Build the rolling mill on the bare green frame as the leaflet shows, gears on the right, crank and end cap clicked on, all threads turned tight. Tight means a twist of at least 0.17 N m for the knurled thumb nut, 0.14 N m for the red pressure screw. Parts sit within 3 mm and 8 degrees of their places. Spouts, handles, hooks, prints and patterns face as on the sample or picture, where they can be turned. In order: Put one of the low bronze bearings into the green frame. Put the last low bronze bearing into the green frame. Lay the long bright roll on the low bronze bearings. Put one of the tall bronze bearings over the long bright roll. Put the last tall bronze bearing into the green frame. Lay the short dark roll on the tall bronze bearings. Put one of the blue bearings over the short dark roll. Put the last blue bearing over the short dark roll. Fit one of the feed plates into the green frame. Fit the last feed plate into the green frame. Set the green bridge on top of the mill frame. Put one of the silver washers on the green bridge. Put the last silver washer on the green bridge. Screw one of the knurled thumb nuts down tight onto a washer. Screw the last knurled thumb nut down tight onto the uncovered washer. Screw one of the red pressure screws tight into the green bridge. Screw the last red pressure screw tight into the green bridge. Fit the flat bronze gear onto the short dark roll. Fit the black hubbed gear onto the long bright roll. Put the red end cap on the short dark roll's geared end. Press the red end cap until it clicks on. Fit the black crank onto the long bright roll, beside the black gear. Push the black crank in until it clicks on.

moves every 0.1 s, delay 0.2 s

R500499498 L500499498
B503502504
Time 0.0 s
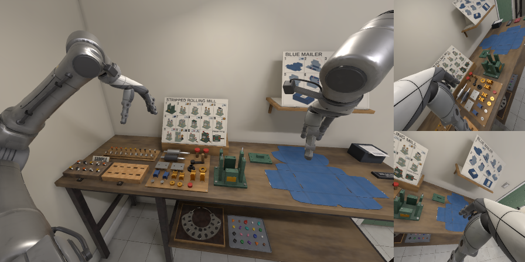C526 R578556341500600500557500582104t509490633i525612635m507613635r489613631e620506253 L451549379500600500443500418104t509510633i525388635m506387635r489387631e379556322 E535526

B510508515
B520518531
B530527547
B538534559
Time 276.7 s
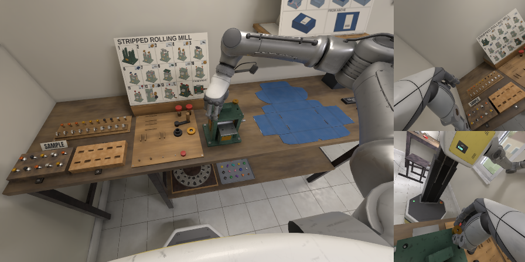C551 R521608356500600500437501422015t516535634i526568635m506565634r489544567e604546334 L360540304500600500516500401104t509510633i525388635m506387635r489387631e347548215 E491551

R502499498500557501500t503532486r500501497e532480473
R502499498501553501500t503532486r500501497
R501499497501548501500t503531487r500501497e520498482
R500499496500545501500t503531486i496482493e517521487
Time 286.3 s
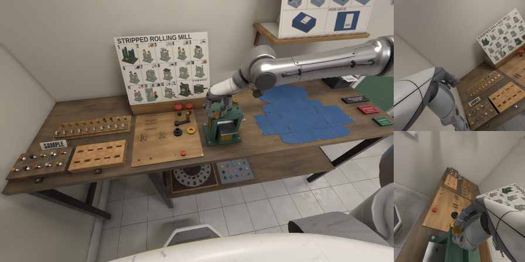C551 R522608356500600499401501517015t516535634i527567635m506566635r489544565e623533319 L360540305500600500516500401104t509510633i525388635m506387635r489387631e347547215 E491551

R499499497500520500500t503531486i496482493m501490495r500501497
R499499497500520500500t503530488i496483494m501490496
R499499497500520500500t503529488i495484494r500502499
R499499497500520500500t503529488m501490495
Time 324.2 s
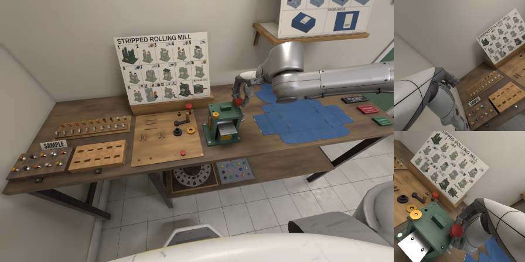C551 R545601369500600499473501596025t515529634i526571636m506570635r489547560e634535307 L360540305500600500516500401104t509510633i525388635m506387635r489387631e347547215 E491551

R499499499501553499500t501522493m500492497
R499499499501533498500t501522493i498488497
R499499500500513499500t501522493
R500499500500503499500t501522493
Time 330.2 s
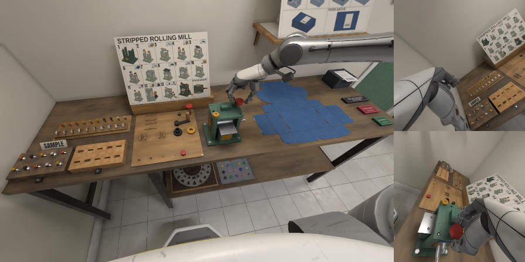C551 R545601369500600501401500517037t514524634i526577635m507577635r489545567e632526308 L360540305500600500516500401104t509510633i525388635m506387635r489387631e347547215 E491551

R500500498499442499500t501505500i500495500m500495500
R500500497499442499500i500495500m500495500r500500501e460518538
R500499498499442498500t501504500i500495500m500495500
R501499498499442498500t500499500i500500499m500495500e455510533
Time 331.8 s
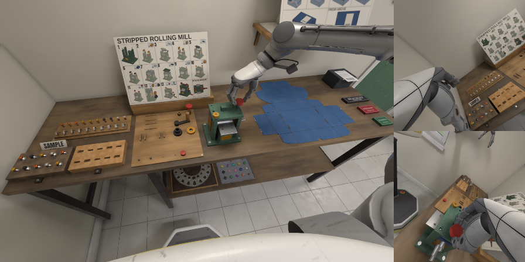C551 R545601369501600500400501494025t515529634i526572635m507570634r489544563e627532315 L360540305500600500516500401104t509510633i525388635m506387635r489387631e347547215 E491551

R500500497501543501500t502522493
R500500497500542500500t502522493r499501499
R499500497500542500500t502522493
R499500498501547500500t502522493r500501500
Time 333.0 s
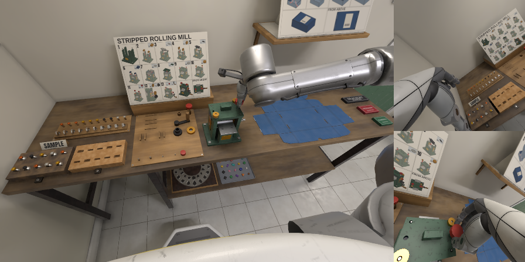C551 R545601369499600500544501590025t515529634i526571635m506569634r489547560e622537321 L360540305500600500516500401104t509510633i525388635m506387635r489387631e347547216 E491551

R500499500t501523493
R501499499500500500500t501523493
Rt501523493
Rt501522493
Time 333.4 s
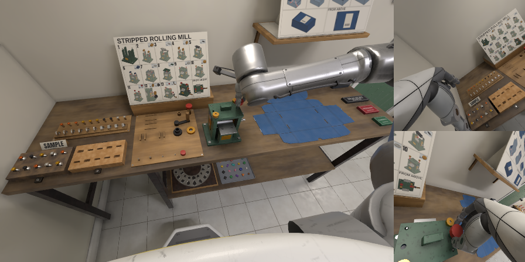C551 R545601369500600500550500587025t515529634i526571635m506569635r489547560e618538324 L360539305500600500516500401104t509510633i525388635m506387635r489387631e347547215 E491551

Rt501522493
R501499499t501522493
Rt501522493
Rt501522493
Rt500522493
Rt500522493
R500499500500488500500t500511497i499494498m500496498
R500499501500467500500t500501500i500499500m500499500
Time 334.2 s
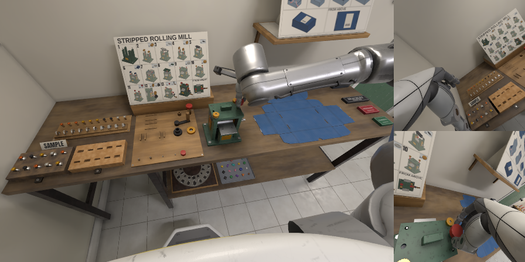C551 R546601368500600500550500587025t515529634i526572636m506569635r489547560e619538324 L360540305500600500516500401104t509510633i525388635m506387635r489387631e347547215 E491551

R500499500500450501500t500499500i500501500m500501500
R500499499500443501500i500501500e536491461
R500500499500442501500i500501500m500501500
R500500499500442501500t500500499i500501500m500501500
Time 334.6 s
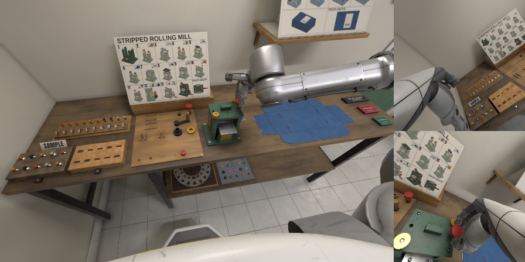C551 R545601369501600499503501600029t515527634i526573636m506571635r489547560e627537317 L360539305500600500516500401104t509510633i525388635m506387635r489387631e347547215 E491551

R501499499500446502500t499496500i500505500m500505500e510482481
R501498499500452502500i500504500m501506500r500498505
R501498500500457501500r500497507
R501499500500460501500t500500501m501501500r500497507
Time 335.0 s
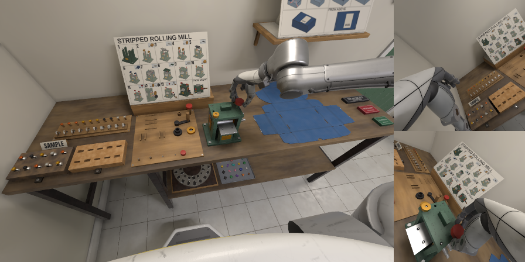C551 R545601369501600500432501573035t514525634i526576636m506575635r489547561e635531305 L360540305500600500516500401104t509510633i525388635m506387635r489387631e347547215 E491551

R500499500500460501500t500501500r500499505e489502515
R500499499499459500500r500500504e489515519
R500499498499453500500
R500499497498446500500t500502500i500498500m500499500
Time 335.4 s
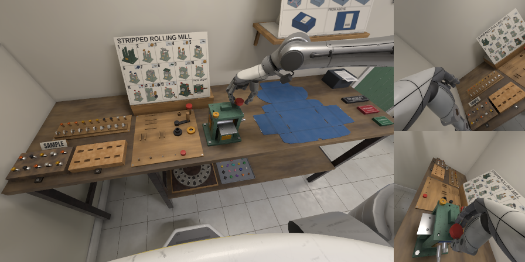C551 R545601369501600501403500524037t514524634i526577636m507577635r489543569e633527307 L360540305500600500516500401104t509510633i525388635m506387635r489387631e347547215 E491551

R499499497498442500500t501504500i500494500m500495500
R499499498498442499500t501504500i500494500e460518540
R499499498499442499500t501504500i500494500m500495500
R500498498499442499500t500501500i500499499m499500500e455511535
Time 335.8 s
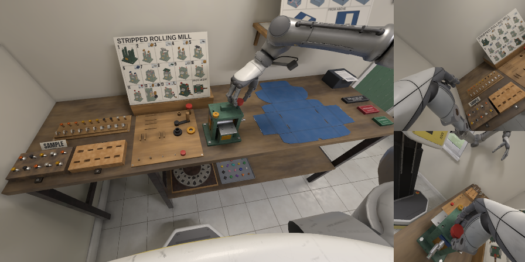C551 R545601369499600501412500452031t515527634i526574636m507574635r489544571e625536318 L360540305500600500516500401104t509510633i525388635m506387635r489387631e347547215 E491551

R501500498499442498500t501509498i499493498m500496498r500500499
R501499498499447498500t502522493i498488496m500491496r500500497e461504523
R501499499499483498500t503531489i498484495m500486494
R501499498500525498500t503530489m499487495r500500497
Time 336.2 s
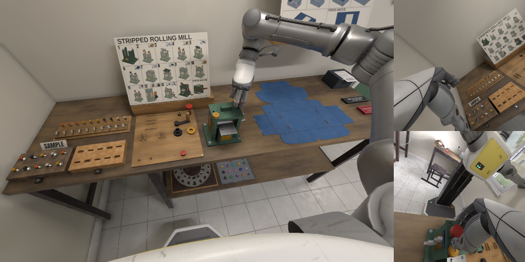C551 R545602369499600501474500404027t515529634i526572635m507572635r489544571e609541331 L360540305500600500516500401104t509510633i525388635m506387635r489387631e347548215 E491551

R502499498500551499500t503529489i497484495r500500497
R502499498500557500500t502527491i497485496m499488496r500500497e537491474
R501499498500557501500t502528490m500488496r500500497
R501499498500557501500t503529489i498484495r500501497
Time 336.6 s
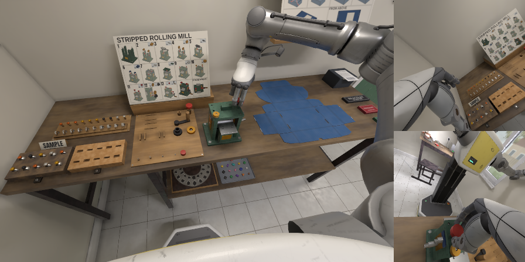C551 R545601369500600501443501418025t515530634i526571635m506571634r489544566e611540329 L360539304500600500516500401104t509510633i525388635m506387635r489387631e347547215 E491551

R501499499500558501500t503530489m500488495r500501497e535485465
R501500499500558500500t502530489r500501497
R501500499501553500500t502529489r500501498
R501500499501547501500t502529489
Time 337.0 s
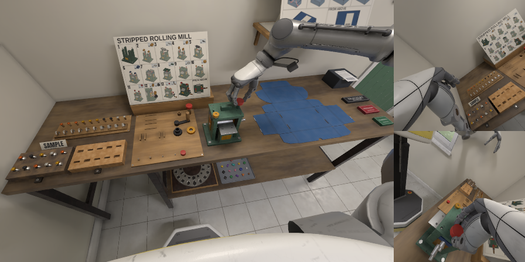C551 R545601369501600500401501484025t515530634i527571635m506571635r489545562e626535316 L360539305500600500516500401104t509510633i525388635m506387635r489387631e347547215 E491551

R501500499501544501500t502529489r500502499
R500500499500542501500t502529489
R500500498501542501500t502529489
R500500499501546500500t502530489
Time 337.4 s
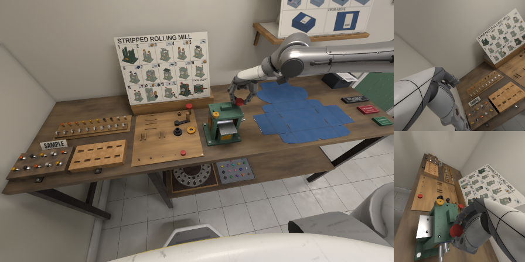C551 R545601369501600500413501548025t515530634i527571635m506570635r489546560e634529306 L360540305500600500516500401104t509510633i525388635m506387635r489387631e347547216 E491551

R500499499501551500500t502530489
R500499499501556500500t502530489
R500499500501558500500t502529489
R500499500500558500500t502530489e466512540
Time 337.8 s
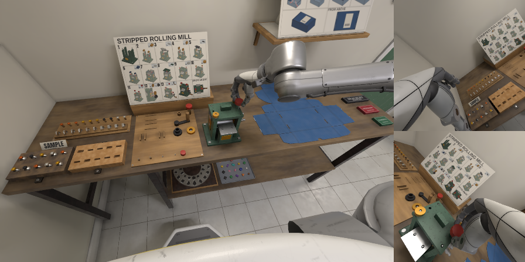C551 R545601369500600500461500592025t515530634i527571635m506570634r489547560e635534306 L360539305500600500516500401104t509510633i525388635m506387635r489387631e347547215 E491551

R500499500500558500500t502530489
Rt501516496i498492498m500494498
R500499500500493498500t500501500i500500501m500500501
R501499500500461498500t500499500i500501500m500501500e524494476
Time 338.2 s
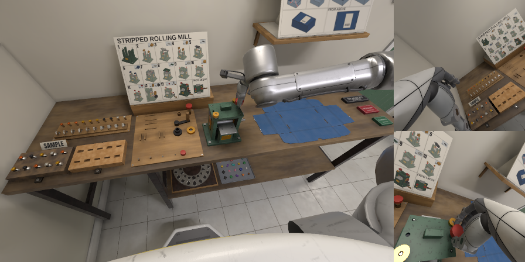C551 R545601369498600500538500592025t515529634i527571635m506570634r489547560e624539320 L360539305500600500516500401104t509510633i525388635m506387635r489387631e347547216 E491551

R502500499500449499500
R502500499500447500500i500501499m500501499
R502500499500447500500t500500499i500502500
R501499499500448500500t499496499i500505500m500505500e514482478
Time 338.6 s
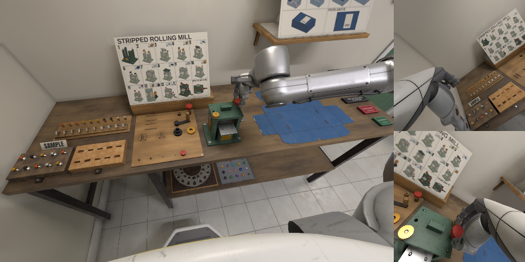C551 R545602369500600500489500599029t515527634i526572635m506572635r489547560e629538314 L360540305500600500516500401104t509510633i525388635m506387635r489387631e347547215 E491551

R502499500500452501500t499496500m501506500r500498505
R502498500500455501500t500498501m501504501
R502499500500457501500i499501500m501500501r500499506
R501499500500457501500i499500500m500501500r500498507
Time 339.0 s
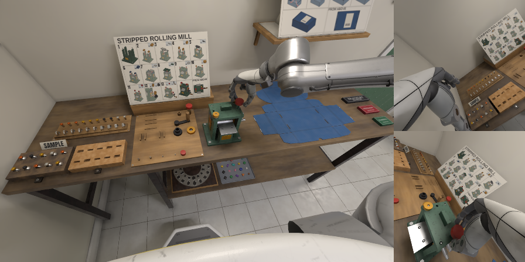C551 R545601369501600500428501569038t514523634i526577635m507578635r489546563e636532305 L360539305500600500516500401104t509510633i525388635m506387635r489387631e347547215 E491551

R500499500499455500500t501504500i499496500m500497500e487506519
R499498499499451500500t501506500i500495500m500495500
R499498498499448500500i500495500
R499498498499446500500t501504500i500501500m500495500
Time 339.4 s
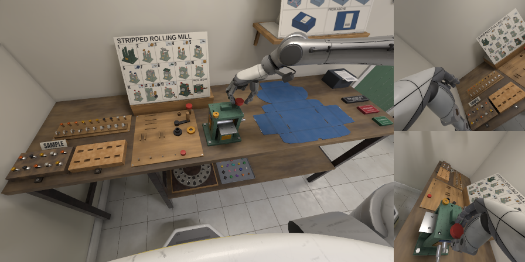C551 R545602369501600501401501515034t514526634i525575635m507576635r489543571e633529308 L360539305500600500516500401104t509510633i525388635m506387635r489387631e347547215 E491551

R500499498498446500500t500499500i500501500m500495500
R500499498498446500500t501507498i499495499m500497499e462514535
R500499497499472500500t502519494i499489497m500492496r500501497
R500498498499512499500t503529490i498484496m499487494r500500497
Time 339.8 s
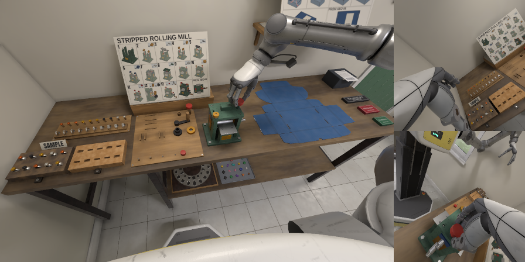C551 R545601369500600501417500444029t515528634i526575636m507572636r489543571e623537320 L360539305500600500516500401104t509510633i525388635m506387635r489387631e347547215 E491551

R501498497499542499500t503531489i498485496r500500497
R502498497500552500500t502527491i498487497m499489496r500500497e530486470
R502498498501553501500t503530489i498486496m500488495r500500497
R501499498501553501500t503530489i498485495r500500497
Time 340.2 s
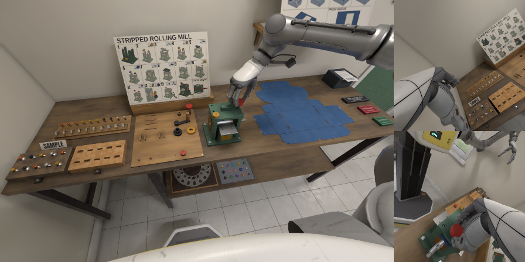C551 R545602369501600500408501461025t515530634i526572635m506570635r489543568e622537320 L360540304500600500516500401104t509510633i525388635m506387635r489387631e347547215 E491551

R501499498500551501500t503530489r500501497
R500499498500547501500t502530489r500501497
R500499498501544501500t502529489r500501497
R499498498501545501500t502530489r500501498e510512491
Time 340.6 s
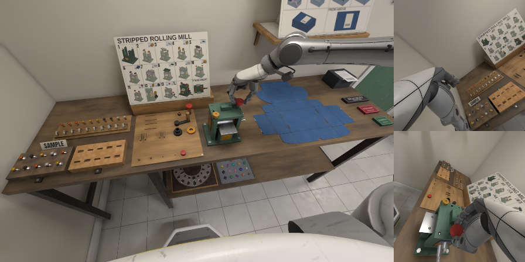C551 R546602369501600499405502531025t515531634i526572635m506571635r489544563e633531308 L360539305500600500516500401104t509510633i525388635m506387635r489387631e347547215 E491551

R499498498501547501500t502530489
R499498499501550501500t502530489r500502499
R499498499502552501500t502530489
R499498499502553500500t502530489
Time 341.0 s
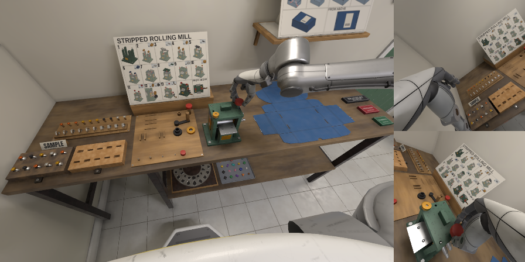C551 R545602369501600499442501582025t515530634i526572635m507571635r489545561e636533304 L360539305500600500516500401104t509510633i525388635m506387635r489387631e347547215 E491551

R499498500501554500500t502530489
R497498500500554500500t502530489m500490496e463507541
R496498500501552500500t503530489e459499540
R495498500501535499500t503530489
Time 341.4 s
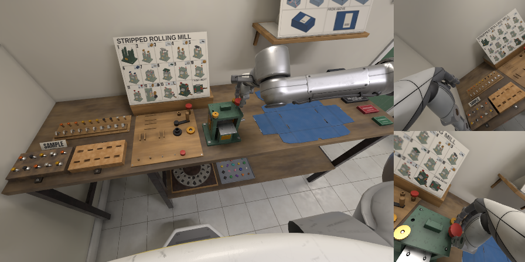C551 R546602369499600500512501599023t515530634i526572635m506567633r489547560e629540314 L360539305500600500516500401104t509510633i525388635m506387635r489387631e347547216 E491551

R494498501501516499500t503530489
Rt503530489
Rt503530489
R499499500500500500500t503530489
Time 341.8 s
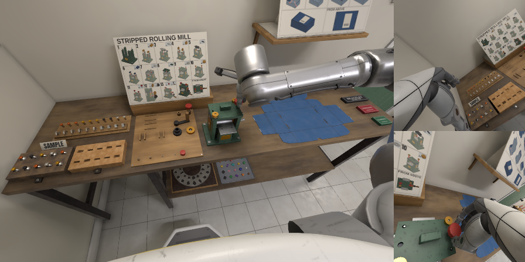C551 R546602369500600500549500587021t515530634i526572635m506564632r489547560e619540324 L360539305500600500516500401104t509510633i525388635m506387635r489387631e347547216 E491551

Rt503530489
Rt503529489
Rt503529489
R500499499500500500500t503529489
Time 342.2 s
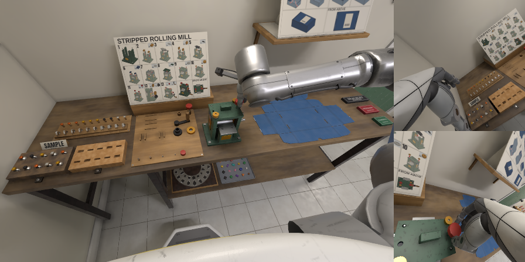C551 R547602368501600500549500587021t515531634i526572635m507564632r489547560e620540324 L360539305500600500516500401104t509510633i525388635m506387635r489387631e347547216 E491551

Rt503529490
Rt503528490
R500499500t503528490
Rt503528489i497483495
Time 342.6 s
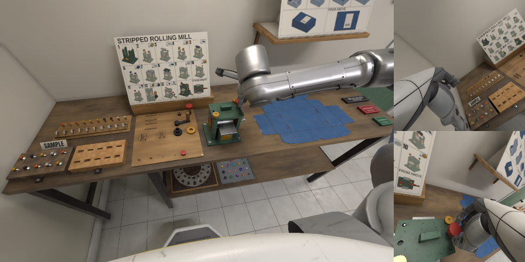C551 R547602368501600500549500587020t515532634i526573635m507564632r489547560e620540323 L360540305500600500516500401104t509510633i525388635m506387635r489387631e347547215 E491551

R501499499500500500500t503528489
Rt503528490
Rt503527490
Rt502527490
R500499500500493501500t501517495i498489497m500497499
R496499503500473502500t500503500i500498500m500499500
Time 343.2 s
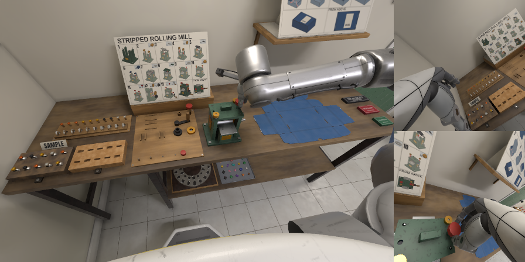C551 R547602367501600500548500588020t516532633i526573635m507563632r489547560e620540323 L360540305500600500516500401104t509510633i525388635m506387635r489387631e347547215 E491551

R494499504500453502500t500499500i500501500m500501500
R493499503500442501500e533492465
R494499501501440501500t500500499m501502500e528487465
R495498499501441501500i500501500m501500500e520485471
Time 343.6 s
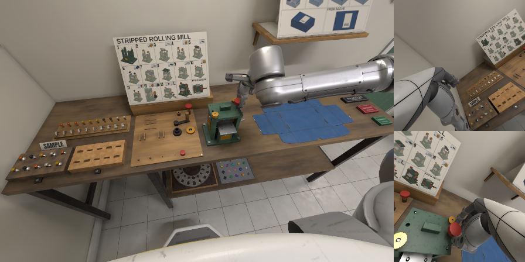C551 R546602369501600499507501600024t515530634i526575636m506564632r489547560e626539317 L360539305500600500516500401104t509510633i525388635m506387635r489387631e346547216 E491551

R497498497500444501500t500499499i500504500m501502499e512481480
R498498497500450501500t499496500i500505500m501506500r500498504
R500498498500455502500t499496500i500503500m500508501r500499505
R502498500500458501500m500508502r500499506
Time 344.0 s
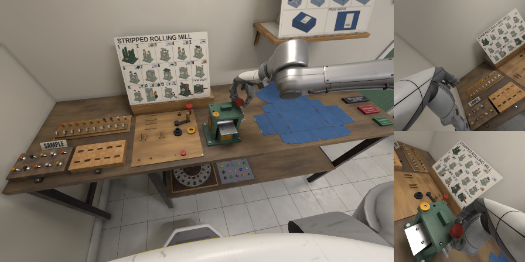C551 R545602369502600500433501574031t515527633i526577635m507571633r489547560e636533305 L360540305500600500516500401104t509510633i525388635m506387635r489387631e347547215 E491551

R502498501500458500500t500499500i500498500m500504501r500499506e490505515
R500499500500457500500i500499500m500501501r500498506
R500499498499470501500t501504501i500496500m500496501
R500498498499489501500i500495500m500492500
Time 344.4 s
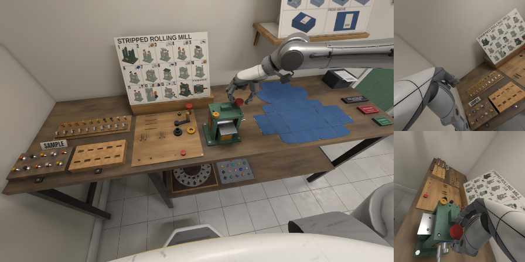C551 R545602369501600501403501523039t514523634i526578635m507579635r489545569e633530307 L360540305500600500516500401104t509510633i525388635m506387635r489387631e347547215 E491551

R501499497499503500500t501504500i500495500m500495500
R501499497500507499500t501505500i500495500m500495500
R501500498500511499500t501507498i499497499m500497499
R501500500500516500500t502521494i498491497m499490496r500500497
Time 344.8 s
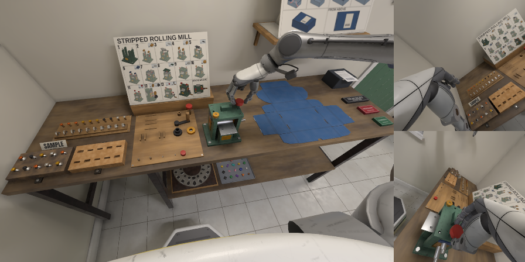C551 R545602369499600500400499507030t515527634i526573635m507573635r489544571e632532310 L360540305500600500516500401104t509510633i525388635m506387635r489387631e347547215 E491551

R501500500500519500500t503533488i498486495m499485493
R501499499500520500500t504537484i498483494m499482492r500500497
R501499498500520500500t505541481i497481493m499481491r500500497
R500499498500520500500t505544478i496479492m499480490r500500497
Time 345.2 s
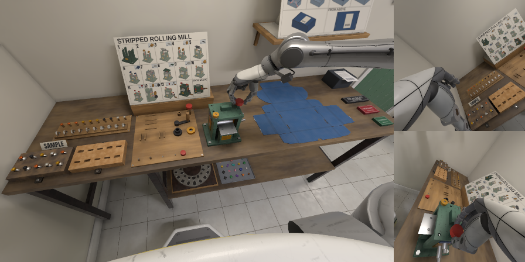C551 R545602369500600500405500530025t515530634i526571635m507570634r489544569e633531307 L360540305500600500516500401104t509510633i525388635m506387635r489387631e347547215 E491551

R499499498500520500500t505542480m500481491r500500497
R500499499501521500500t504540481i495481493r500501497
R500499499501521500500t504537484i495484494m500483493r500501497
R500500499500521500500t503532487i496486495m498486494r500501497
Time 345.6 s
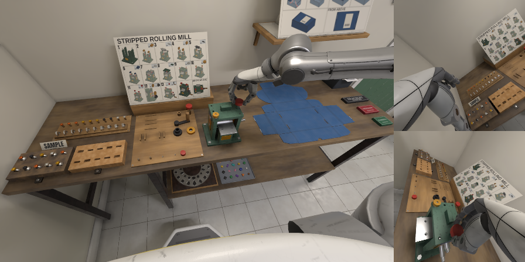C551 R545602369501600500416501554024t515530634i528570634m507571634r489544565e635531305 L360540305500600500516500401104t509510633i525388635m506387635r489387631e347547215 E491551

R500500499500521501500t502528490i496488497m498487495
R501500500501522500500t502525491i497490497m499488495r500501498
R501500501501522500500t502524492i497492498
R502500501500521500500t501521494i498493498m499488496r500501499
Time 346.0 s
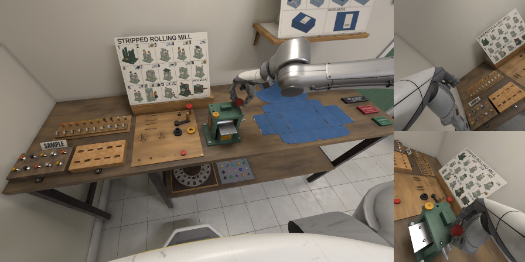C551 R545602369500600500434500575025t515530634i527569635m507572635r489545561e636533304 L360540305500600500516500401104t509510633i525388635m506387635r489387631e347547216 E491551

R503500502500517500500t501510498i499497499m499494498
R502500501500512500500t500501500i501500500m499500500r500499501e497502505
R502500500500493499500t500501500i500501500m500501500r500499501
R502500499500468499500t500501499m500502500
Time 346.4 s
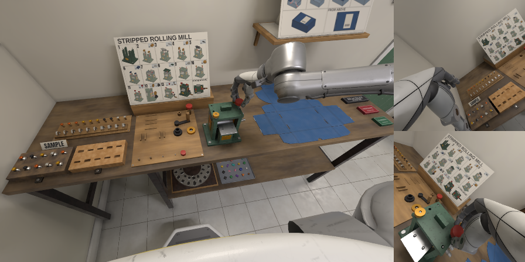C551 R545602369500600500455500589027t515528634i527570635m507572635r489546560e636536306 L360540305500600500516500401104t509510633i525388635m506387635r489387631e347547215 E491551

R502500499500455500500t500500499i500501500m501502500
R502499500500454501500t500499500i500501500m500503500
R501499500500456500500t499495500i500505500m500505500r500500502
R500499500500456500500i499506500m500504500r500499505e489503516
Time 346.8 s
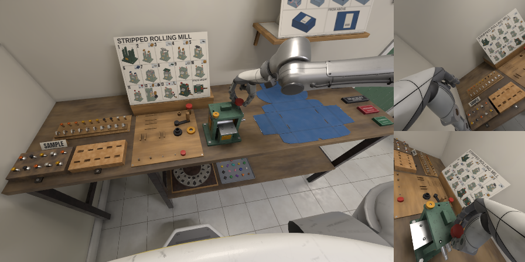C551 R545602369501600500422501563030t515527634i527573635m507574635r489545561e636532304 L360539305500600500516500401104t509510633i525388635m506387635r489387631e347547215 E491551

R499498499500456500500t500501500i498502500m500499500r500498510
R500498498500471501500t501505500i499501500m500496500r500499508
R500498498499491501500i500501500m500496500
R500498498499503501500t501504500m500496500
